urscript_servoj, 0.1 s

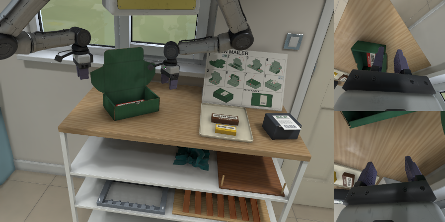R joints 11 44 -69 117 25 -79 -30, 230 -187 113, 0 0 -100, 99 16 0, 71. L joints 5 49 -53 127 32 -88 -19, 256 225 183, 0 0 -100, 98 17 0, 28. Torso joints 759. Base. Camera -960 308 659, 81 -34 -48, -35 -93 6
servoj([0.1876, 0.7728, -1.2125, 2.0478, 0.4380, -1.3816, -0.5240]) # right
rq_move(64) # right
servoj([0.0930, 0.8537, -0.9219, 2.2175, 0.5572, -1.5279, -0.3350]) # left
rq_move(179) # left
set_torso([0.759])
set_base([0.000, 0.000, 0.0000])

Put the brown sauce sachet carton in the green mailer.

servoj([0.0954, 0.8969, -1.1811, 2.0945, 0.4129, -1.2874, -0.4420]) # right
rq_move(72) # right
servoj([0.0931, 0.8532, -0.9225, 2.2175, 0.5564, -1.5290, -0.3346]) # left
